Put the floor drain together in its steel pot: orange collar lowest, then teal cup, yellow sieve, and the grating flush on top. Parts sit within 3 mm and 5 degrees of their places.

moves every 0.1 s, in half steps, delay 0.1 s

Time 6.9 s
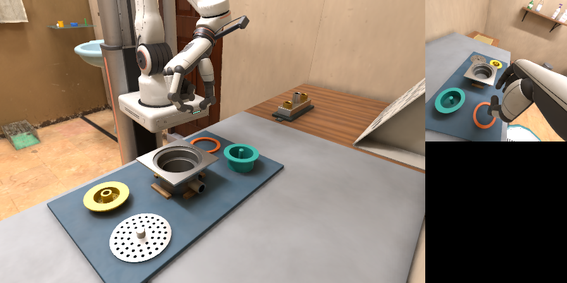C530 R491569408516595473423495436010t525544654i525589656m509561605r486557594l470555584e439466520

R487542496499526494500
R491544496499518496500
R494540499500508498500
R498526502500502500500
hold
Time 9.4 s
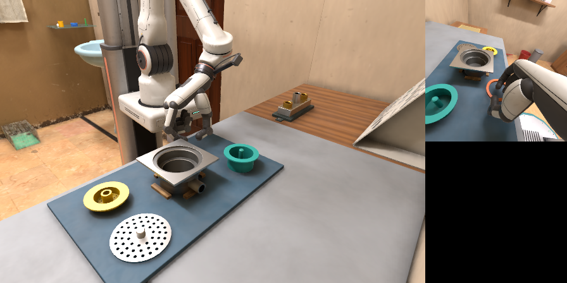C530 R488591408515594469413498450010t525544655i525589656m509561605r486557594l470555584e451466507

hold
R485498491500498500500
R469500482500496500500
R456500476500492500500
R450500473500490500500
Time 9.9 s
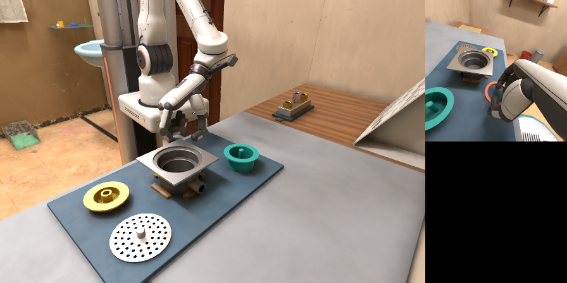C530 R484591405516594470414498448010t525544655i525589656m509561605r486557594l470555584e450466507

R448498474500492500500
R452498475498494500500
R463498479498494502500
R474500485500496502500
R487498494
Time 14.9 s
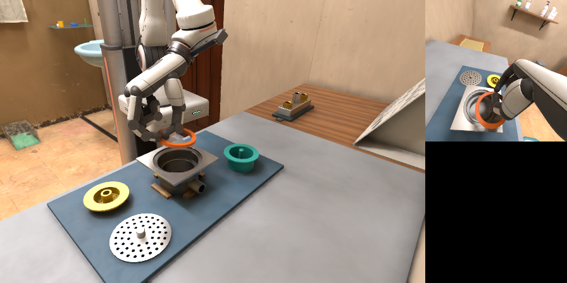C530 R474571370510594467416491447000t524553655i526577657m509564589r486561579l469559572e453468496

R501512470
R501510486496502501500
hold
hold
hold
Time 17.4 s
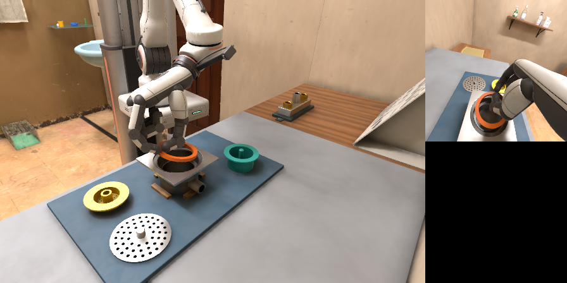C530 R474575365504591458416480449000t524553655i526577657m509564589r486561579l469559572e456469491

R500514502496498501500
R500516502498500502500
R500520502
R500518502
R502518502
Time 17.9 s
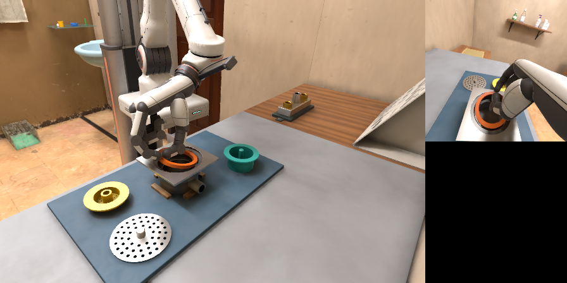C530 R474579366503590456417478449000t524553655i526577657m509564589r486561579l469559572e458470489

R502514502
hold
R500500502
hold
hold
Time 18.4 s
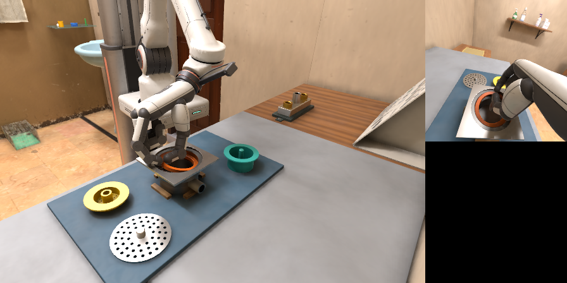C530 R475582366503590456417478449000t524553655i526577657m509564589r486561579l469559572e458471488

Rt502507496i501495498
R502496502t500502499i500498500
R504496503t500499500i500501500
R505494505t500498500
R505492505t500497500i500502499
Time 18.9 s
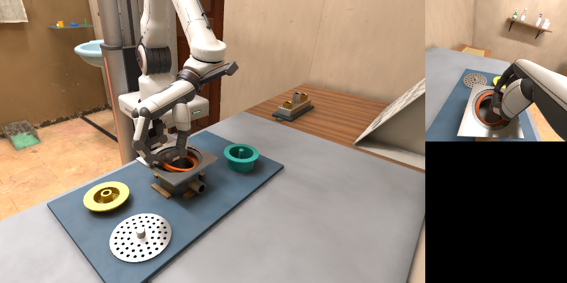C530 R476581366503590456417478449000t524553655i526578658m509564589r486561579l469559572e458471488

R505492505t500497500i500502499
R502494502t500496500i499505499m500499503r500499502l500499502
Rt500498500i499505499m500499508l500499504
Rm500499508r500497509l500498504
Rt500501500i500501500m500500509r500498506l501498508
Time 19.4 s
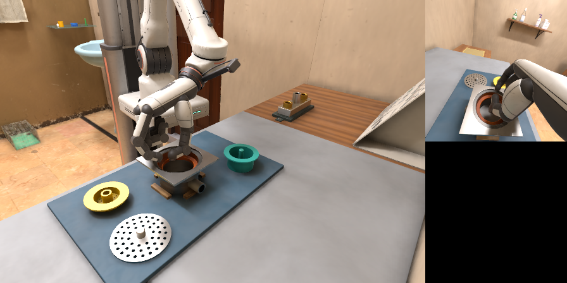C530 R476580367503590456417478449004t524548655i525585656m509563595r486559583l469558576e458470489

Rt501498500i500502500m500502505
R500500502t500496500i499504500m500500503r500500503l501499506
R498502502m499500503
R498504500i500502500r500500503
R498502500m500500503r500500503l501500501
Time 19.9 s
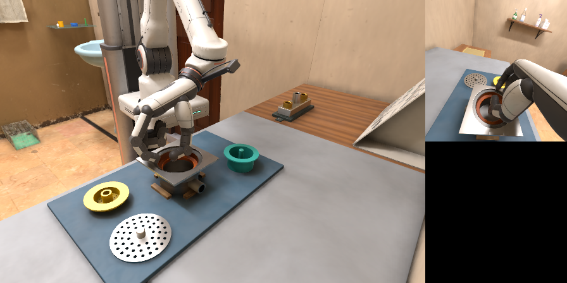C530 R476581367503590456417478449009t524545655i525589657m509563602r486558589l469556583e458470489

R498500500r500500503
Rm500499502r500500503
Rm500499502r500499502
hold
R500496502
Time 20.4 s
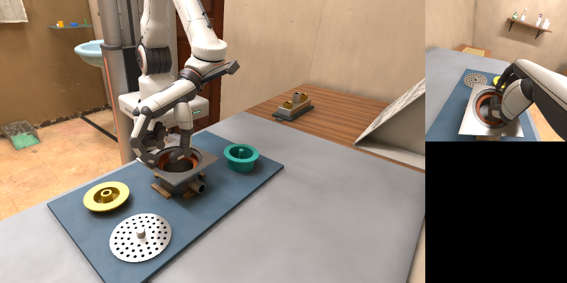C530 R476581366503590456417478449010t524544655i525589657m509562605r486557594l470556584e458471489

R505482505500498500500
R515468509500496498500i500499500
R535472521505494497500
R553486530507490495500
R570496537509486494500
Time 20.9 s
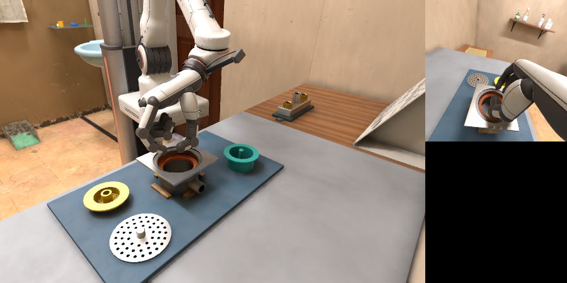C530 R484576371507591459419481444009t524545655i525589657m509562605r486557594l470556584e457469493

R580500541510484492500
R585500544512484492500
R583502544512484492500
R583504544512482492500
R578504541512482492500
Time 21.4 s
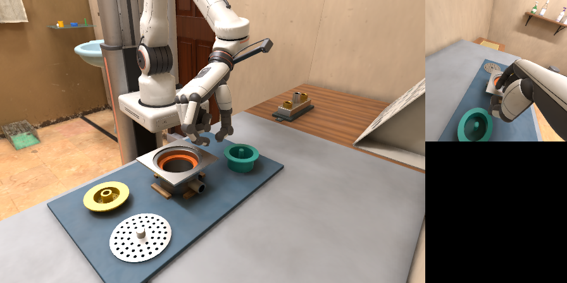C530 R505576381517593468426491433009t524544655i525589657m509562605r486557594l470556584e458468497

R567504535510486492500
R554508528507490493500
R533518518505492495500
R515522509
R503516505502498498500
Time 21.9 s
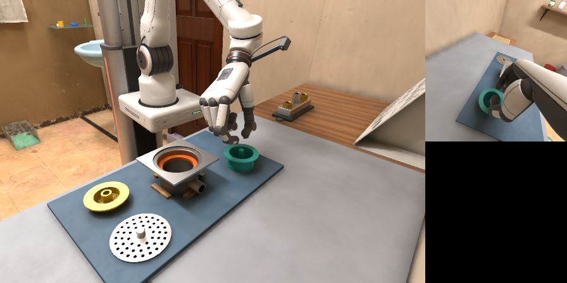C530 R520580389524594476433498426009t524544655i525589657m509562605r486557594l470556584e461469497

hold
R498498500
hold
hold
hold
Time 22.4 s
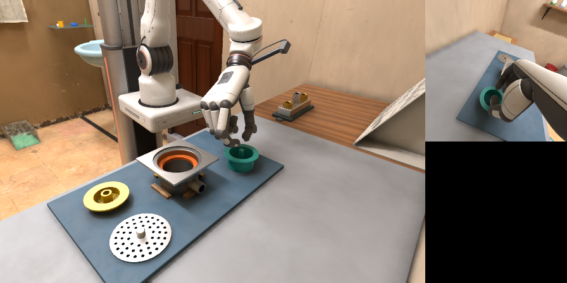C530 R520581389525594477433499425009t524544655i525589657m509562605r486557594l470556584e461469497

hold
hold
hold
R498514502
R500528502t500503500i500497500
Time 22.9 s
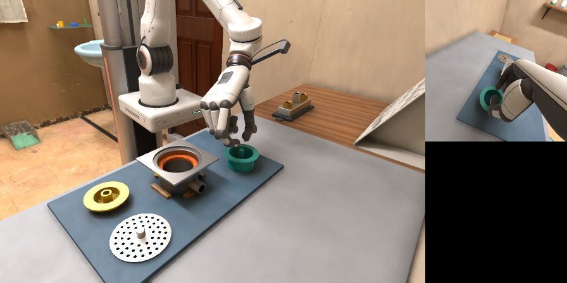C530 R520582390525594477433499425009t524544655i525589657m509562605r486557594l470556584e461469496

R500532500t500505500i500495500
R500524500i500495500
Rt500504500i500495500
R498502502i501495500
Rt501503500i501494500
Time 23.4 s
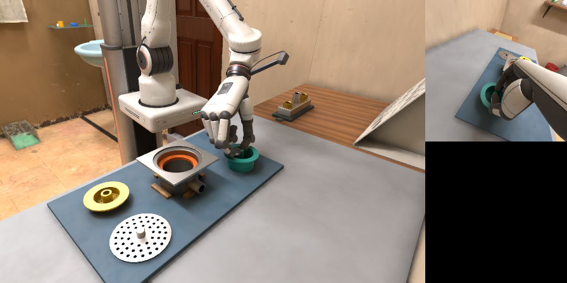C530 R520587390525594477433499425000t524550655i526582657m509562605r486557594l470556584e463470494

Rt501503500i501494500
Rt500499500i500498500
Rt500503498i500496497m500500499r500500499l500500499
Rm500500497r500501497l500500498
Rt501505498i501496498m500500496r500500496l500500497
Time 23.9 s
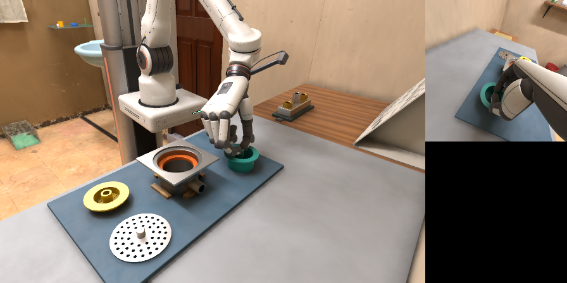C530 R520587390525594477433499425000t524551655i526578657m509562605r486557593l470556584e463470494

Rm500500496r500501496l500501497
Rm500500497
hold
Rt500504498l501500499
R498496500
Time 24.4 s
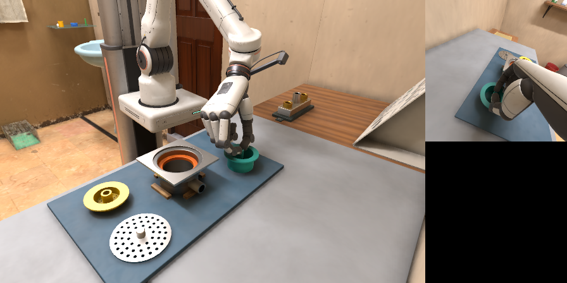C530 R520587390525594477433499425000t525552655i527578657m509562600r486558589l470557580e463470494

R496482499
R492466497500502500500
R479452492500504500500t501505498i501495498m500500498r499501498l500500499
R466444486500508500500m500500497r499501497l500500498
R453436479500510498500t501506498m500500496r500501496l500501497
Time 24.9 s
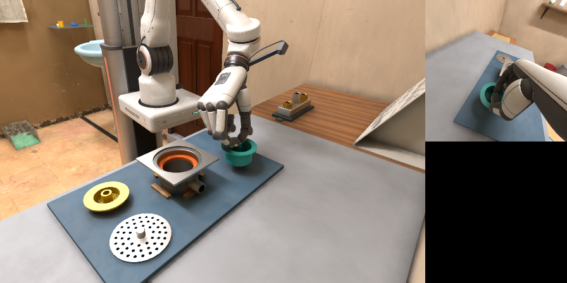C530 R516578388524594476431499428000t524552655i527578657m509562598r486558587l470557579e459469498

R444434475500512498500i501494497m500500496r500501496l501501497
R430450471500516500500i500494497m500500496r500501496l501501497
R421470465500518500500t501507497m500500496r500501496l500501497
R415490462500520500500t501508496i501493496m500501496l500501497
R419498463500518502500t500507497i501494497m500501497r499501497
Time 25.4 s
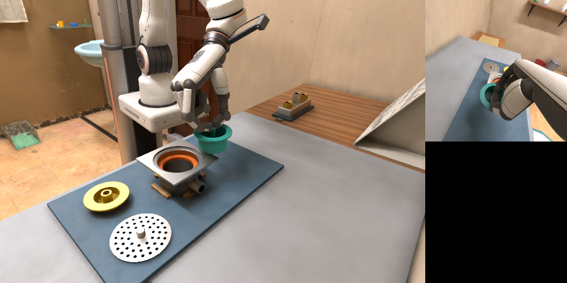C530 R497567379522594473421501438000t525552655i526578657m509562592r486559581l469559574e454467500

R430504469500516502500t501508496i502492496m500502498r499502498
R442506475500514502500t501509496i502491495
R457508482500512502500t501510495i502490494m500501499
R470506486498508502500t501509496i501491495l500501499
R485502493t501510495i501490494
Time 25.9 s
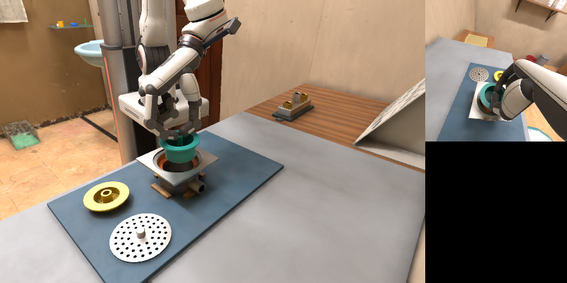C530 R483569372518594471415500448000t524552655i526578657m509564589r485561580l469559573e453468497

R494500499500502500500t501507497i501494497r500501499
Rt500506497
hold
hold
Rt501506497
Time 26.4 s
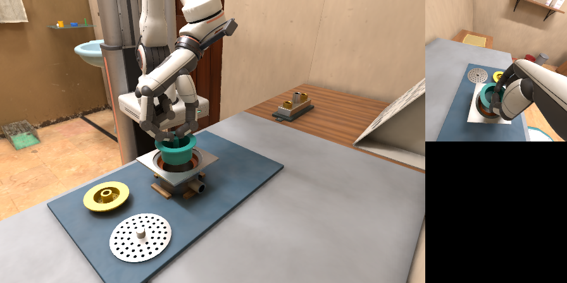C530 R482569372518594471414500448000t524552655i526578657m509564589r486562579l468560572e453468496

hold
hold
R500510500
R502522500
R504526501
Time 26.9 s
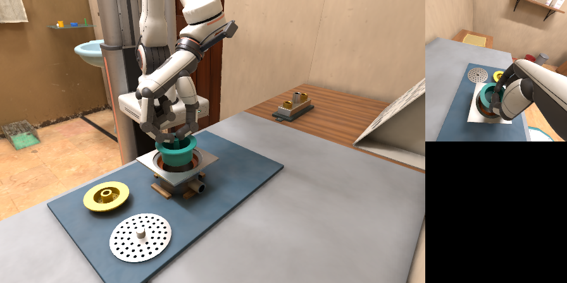C530 R482572371518594471414500448000t525552655i526578657m509564589r486562579l468560572e454468495

R502522500
R500520502
R500522502
R500522502
R499522504
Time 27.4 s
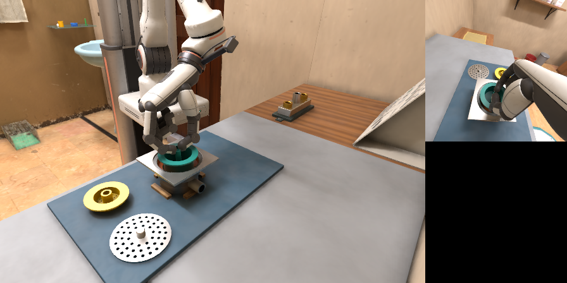C530 R483578371518594471414500448000t525552655i526578657m509564589r486562579l468560572e456469492

R497520504
R498518502
R500516502
R500514502
hold
